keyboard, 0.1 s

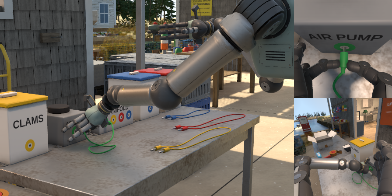R 101 39 1676, -86 7 -51, -51 5 86, 126, tips 0 -75 145, 23 74 147, 0 74 147, -23 74 147. L -262 437 1671, -64 71 29, 52 14 84, 10, tips 0 15 128, 23 -78 145, 0 -12 131, -23 -78 145. Base. Camera 1286, 0 17 98, 100 0 0

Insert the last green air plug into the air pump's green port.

L> d1 s1 middle 0 -1 0
